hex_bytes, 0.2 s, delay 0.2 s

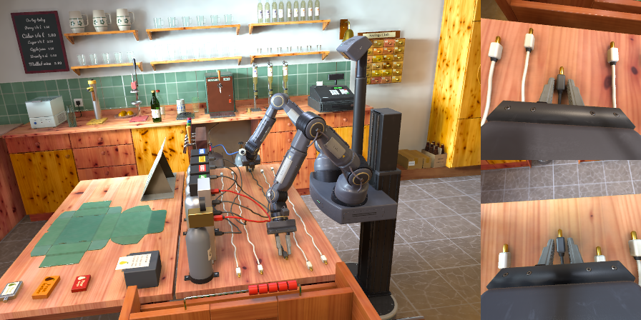R 18 806 2111, -8 82 57, 99 0 15, 25. L 130 805 1190, 6 82 -57, -99 0 -11, 25. Base. Camera 823, -2 33 94, 100 5 0

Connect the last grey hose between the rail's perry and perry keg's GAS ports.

807801801800800800FF6800800800800800800FF9800800800
